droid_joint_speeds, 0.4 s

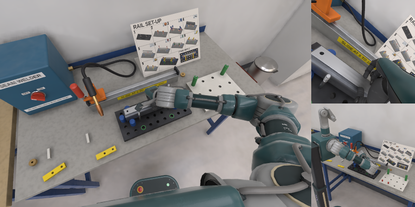R joints 47 43 -79 113 21 -63 62, 486 -46 84, 1 1 -100, 96 29 2, 14, tips 19 27 107, 18 67 108, 7 45 63, -10 43 56, -22 41 51. Torso joints 846. Base. Head -9 59. Camera 121 -14 701, 50 -7 -86, -15 -99 0

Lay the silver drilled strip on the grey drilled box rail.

[-0.01, 0.00, 0.00, -0.02, 0.00, 0.02, -0.01, 1.00, 0.000, 0.000, 0.000, 0.000, 0.000, 0.000, 0.000, 0.000, 0.000, 0.000, 0.000, 0.000, 0.000, 0.000, 0.000, 0.000, 0.000, 0.000, 0.000, 0.00, 0.00]
